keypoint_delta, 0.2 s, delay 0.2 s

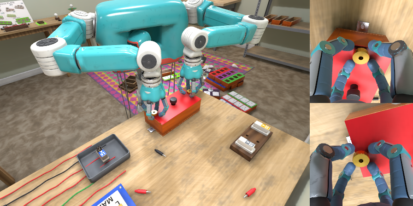R -26 402 453, 0 100 1, 95 0 -32, 31, tips 0 -22 123, 23 0 123, 0 23 124, -23 0 123. L 121 402 576, 0 100 0, 100 0 7, 33, tips 0 23 123, 23 0 123, 0 -24 123, -23 0 123. Base. Camera 481, -4 62 78, 100 6 0

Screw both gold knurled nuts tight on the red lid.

R500500501528500500472500500t500514495i482500493m500483492r518500493 L499500500475500490528500512t500485495i482500493m500518493r518500493 B500500500
